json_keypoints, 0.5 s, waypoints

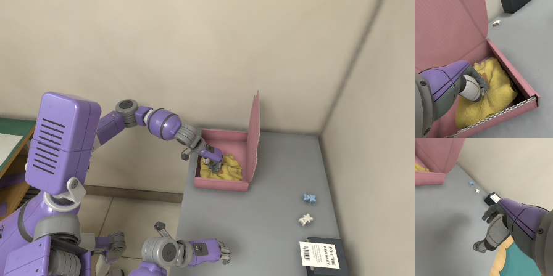R 511 -240 130, 14 0 -99, 99 -1 14, 62, tips 15 8 124, 21 86 125, 4 85 125, -13 86 121. L 634 143 22, 0 0 -100, -95 31 -1, 0, tips 14 -49 120, 22 -55 125, 3 -54 124, -13 -51 122. Base. Camera 416 -528 1002, 19 64 -74, 96 -27 1
{"right": {"points": [493.3, -240.3, 248.4, 469.9, -240.1, 123.7, 551.3, -240.8, 135.5], "thumb": [14.7, 8.0, 124.4], "index": [21.3, 85.5, 125.3], "middle": [3.9, 85.2, 125.2], "ring": [-13.0, 86.1, 121.4]}, "left": {"points": [633.3, 143.1, 142.0, 624.3, 145.8, 22.0, 643.3, 139.6, 22.1], "thumb": [13.8, -49.0, 120.4], "index": [21.5, -55.4, 125.1], "middle": [2.7, -54.4, 124.3], "ring": [-12.7, -51.0, 122.0]}, "base": [0.0, 0.0, 0.000]}

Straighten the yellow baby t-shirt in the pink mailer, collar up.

{"right": {"points": [493.8, -240.2, 248.2, 470.1, -240.0, 123.5, 551.9, -240.7, 135.3], "thumb": [14.8, 8.1, 124.3], "index": [21.2, 85.0, 125.3], "middle": [3.9, 85.0, 125.2], "ring": [-12.9, 85.7, 121.4]}, "left": {"points": [639.1, 143.2, 143.0, 629.7, 146.2, 23.0, 648.7, 139.9, 23.1], "thumb": [19.9, -76.6, 103.3], "index": [19.3, -32.5, 114.0], "middle": [4.7, -43.4, 119.3], "ring": [-12.7, -49.9, 122.0]}, "base": [0.1, -0.1, 0.000]}
